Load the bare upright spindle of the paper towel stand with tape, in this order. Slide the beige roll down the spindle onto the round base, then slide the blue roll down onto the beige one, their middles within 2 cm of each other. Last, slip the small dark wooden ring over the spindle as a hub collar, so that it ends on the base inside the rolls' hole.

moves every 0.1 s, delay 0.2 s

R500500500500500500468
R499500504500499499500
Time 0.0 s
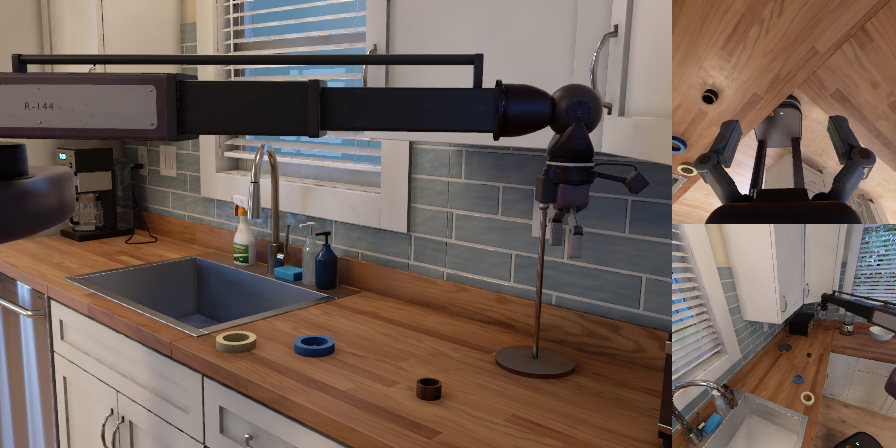C509 R580547487500600500500500400070e556498491

R497500511500497499500
R493500522500494498500
R488500535501491496500
R484499544501488494500
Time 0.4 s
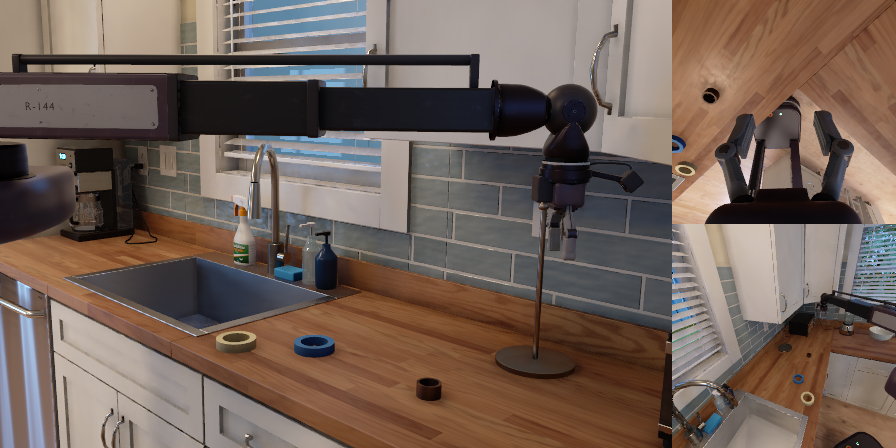C509 R579547492502600500504500400038e554498496

R481499548501486493500
R479499550501486494500
R478499549502486494500
R477498548503485494500
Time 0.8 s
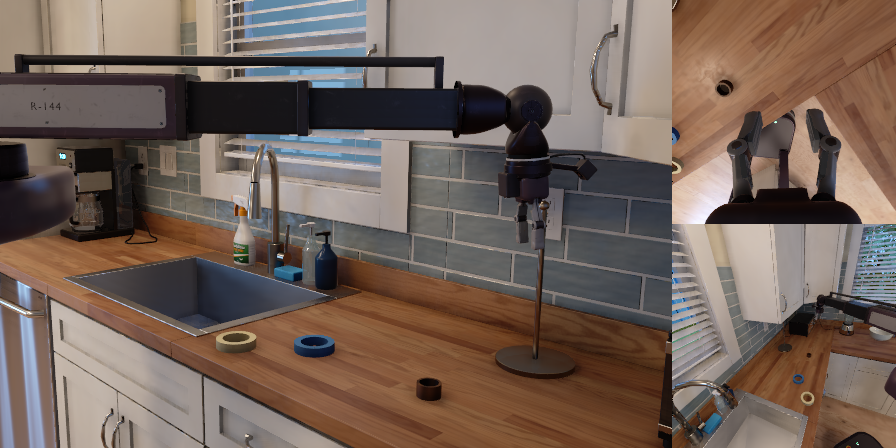C509 R571547513511599502524499403038e542498513

R475498548503485494500
R473497548503485494500
R472497546504485494500
R470497544505485494500
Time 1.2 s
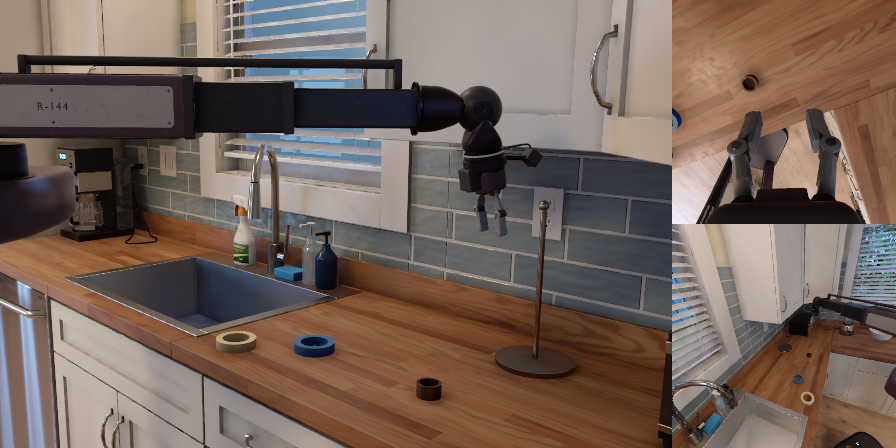C509 R561546535519598509546499411038e527498529

R469497544505485494500
R467496543505485495500
R466496543505484495500
R465495541506484495500
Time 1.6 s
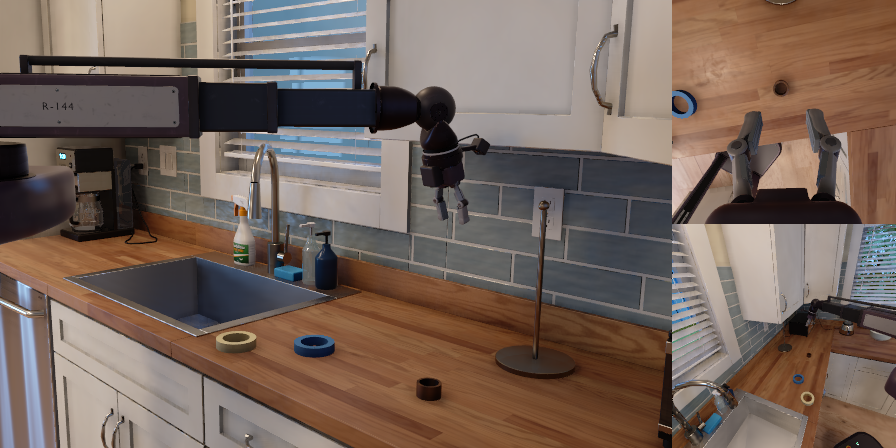C509 R548545555524595520565500424038e512498542

R463495539506484495500
R462495538506484496500
R460494537507483496500
R459494535508483497500
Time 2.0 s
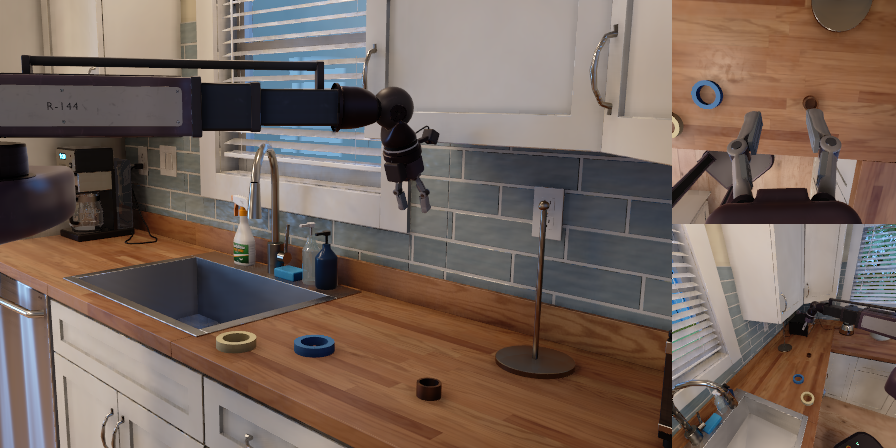C509 R532543573525591534581499442038e496498551

R458493533507484497500
R457493532507483497500
R456493530508483498500
R456492528508483499500
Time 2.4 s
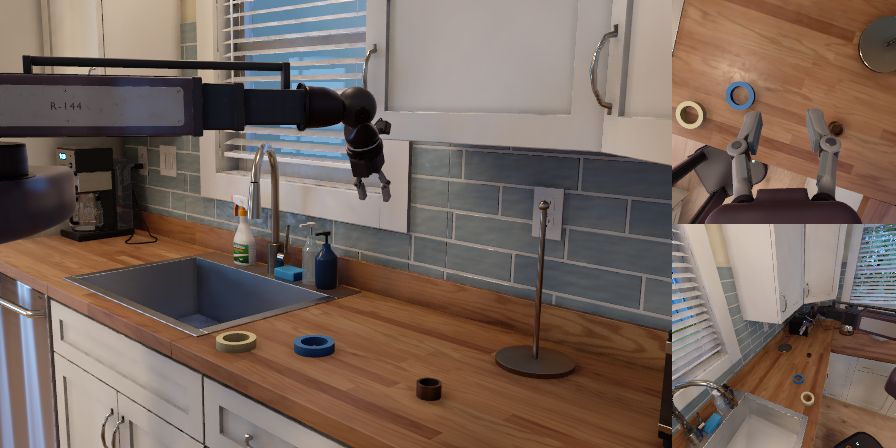C509 R514540589519585549593499465038e481498558

R455492526508483499500
R455491523508483499500
R454491522508483500500
R455491520508483501500
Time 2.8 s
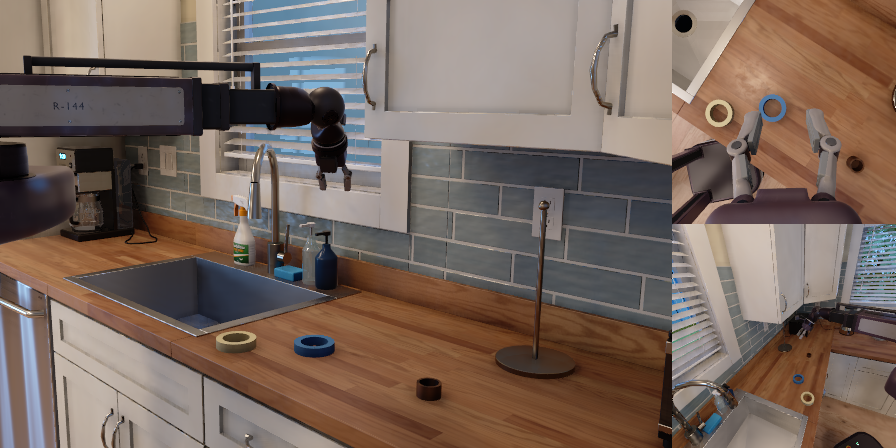C509 R494537601507578562599499489038e468498562

R454490517508483501500
R454490515508483502500
R454490513508482502500
R456490511508483502500
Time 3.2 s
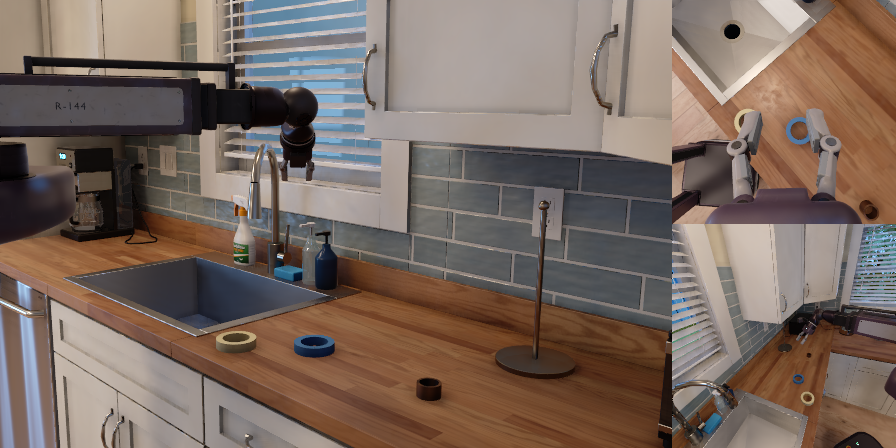C509 R474533610490571570599500515038e457498565

R459490509507485503500
R468492506505488503500
R480495503503492502500
R490497501502495501500
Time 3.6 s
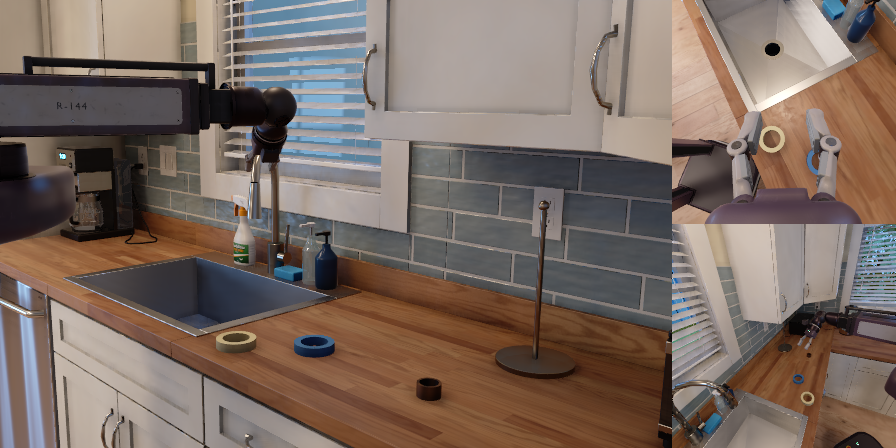C509 R457529614472563573593500536038e449498567

hold
R500499500
hold
hold
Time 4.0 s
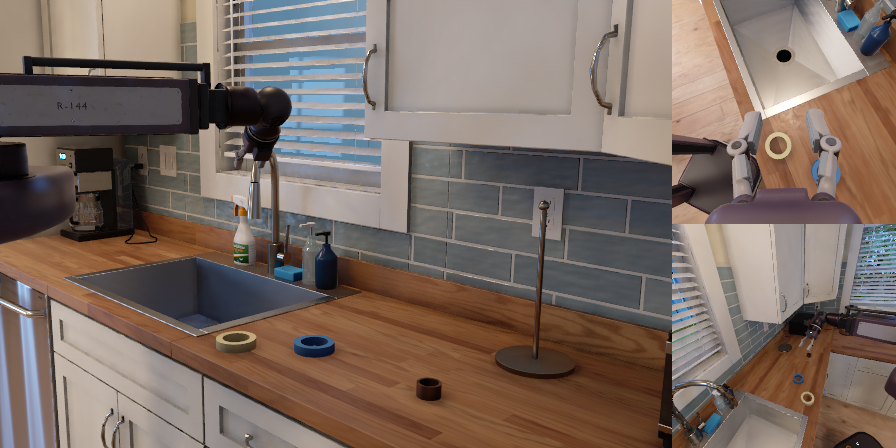C509 R454528615469561572592500540038e448498567

R500501500
R500504500e501504500
R500507500e501508500
R501511500e501512500
R501515500e501515500
R500518500e500519500
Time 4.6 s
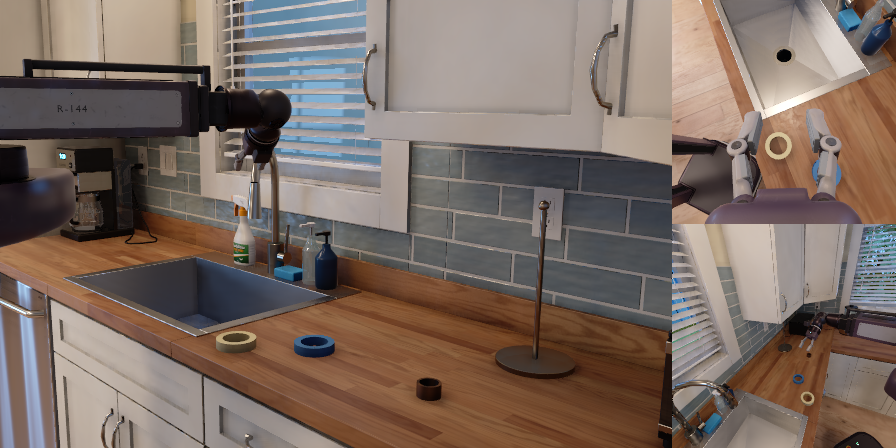C509 R454531615469561572592500540038e448501567

R500521500e500520500
R500524500e500521501
R500528500e500522502
R500528500e500522502
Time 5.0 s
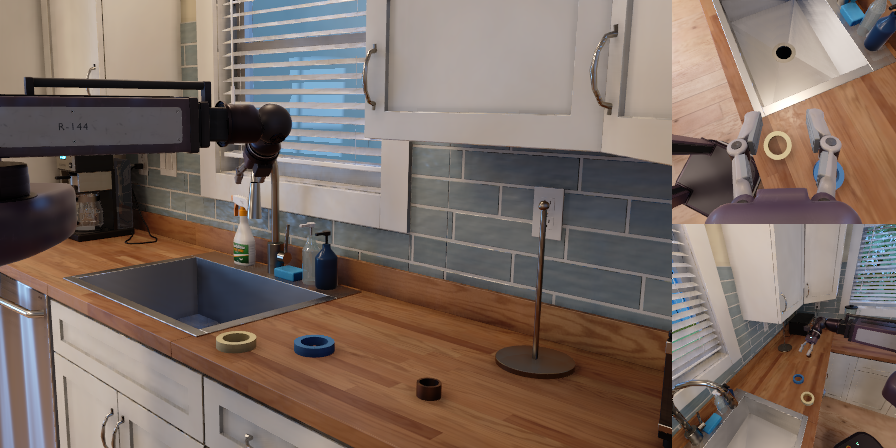C509 R454539615469562572592500540038e448510567

R500526500e500521501
R500525500e501522500
R501525500e501521500
R501525500e501521500
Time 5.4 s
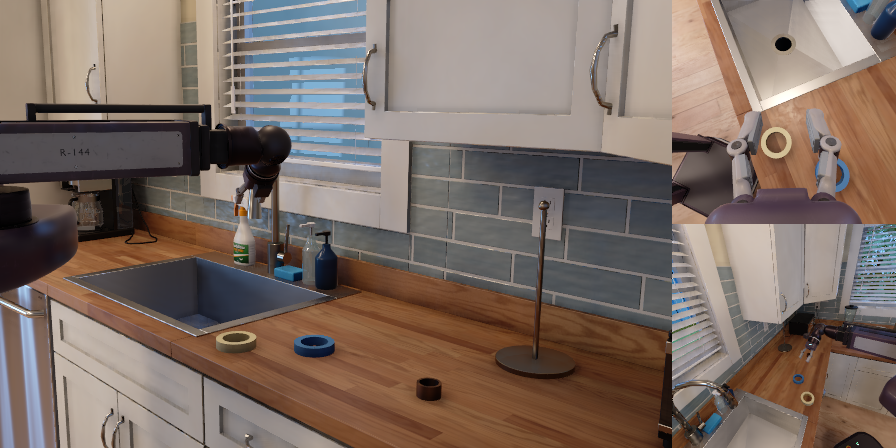C509 R454550615469563571592500540038e448520568

R500525499e500522500
R500524499e500521500
R500525500e500522500
R500525500e500521501
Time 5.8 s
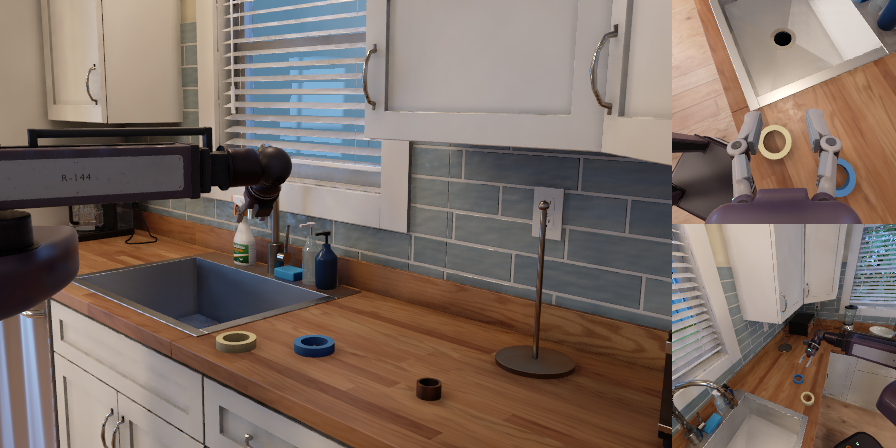C509 R454560615469563571592500540038e448530568

R500525500e500522501
R500525500e500522501
R500525500e500521501
R500526500e500522501
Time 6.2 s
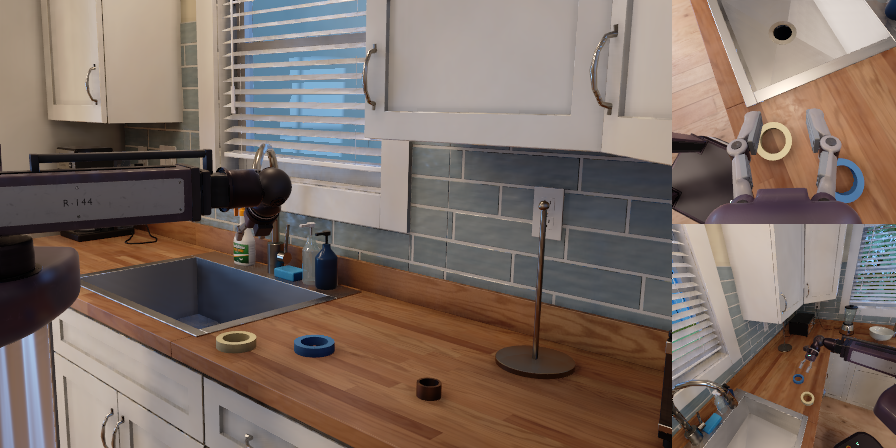C509 R454570615469563571592500540038e448540568

R500526500e500521501
R501526500e501522501
R501525500e501521500
R500525500e500522500
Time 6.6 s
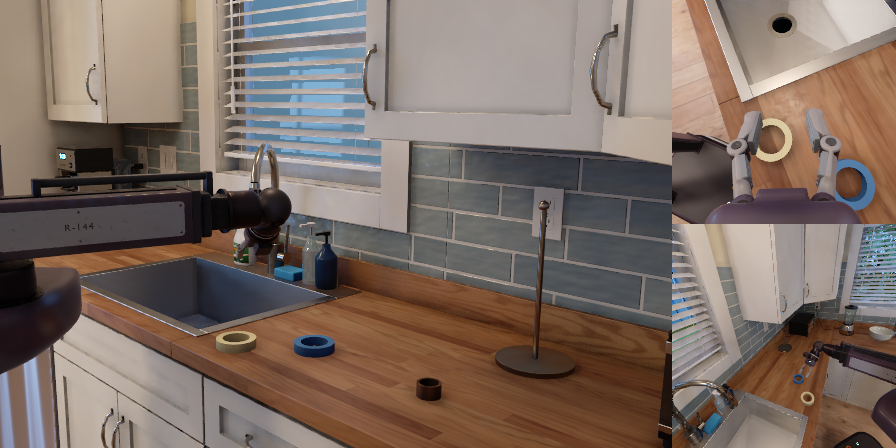C509 R454580615469563571592500540038e448550568

R500524500e500521500
R500526500e500522500
R500525500e500522500
R500524500e500521500
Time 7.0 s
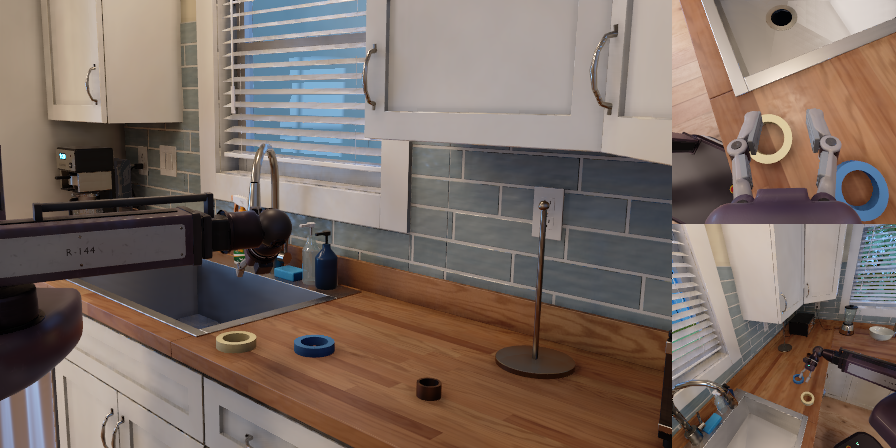C509 R454590615469563571592500540038e448560568

R500525500e500522500
R500526500e500522501
R500526500e500522500
R500525500e501522500
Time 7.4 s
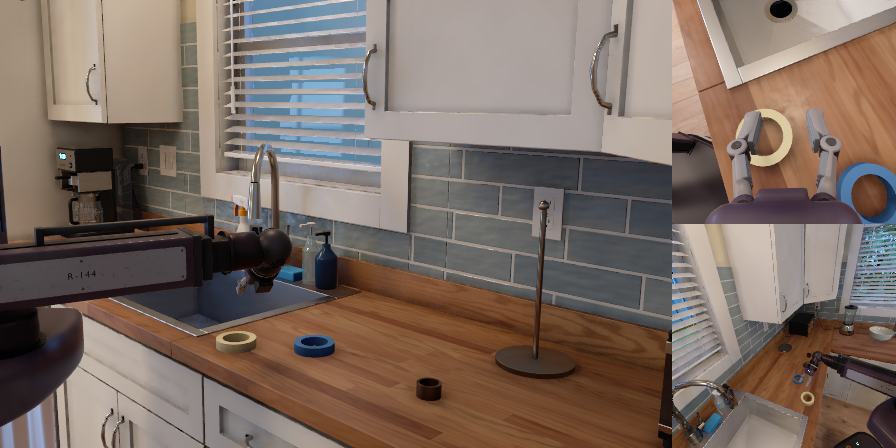C509 R454600615469563571592500540038e448570568

R500524500e501522500
R500522500e501522499
R501519499e501522498
R501515499e501517499
